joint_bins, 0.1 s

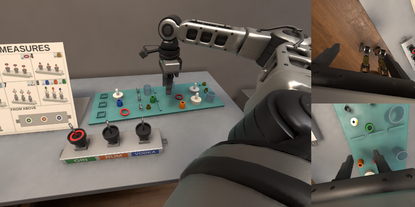R joints 101 84 -95 107 93 -96 -29, 369 -422 984, 0 1 -100, 79 -62 -1, 50. L joints 140 40 -122 83 -54 98 -145, 452 251 1178, 0 0 -100, 0 -100 0, 110. Torso joints 402. Base. Head -47 41. Camera 97 -62 1284, 51 -56 -65, -74 -68 0

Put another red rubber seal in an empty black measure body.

123 134 127 118 125 133 111 115 128 128 128 128 128 128 128 255 128 128 128 128 128 128
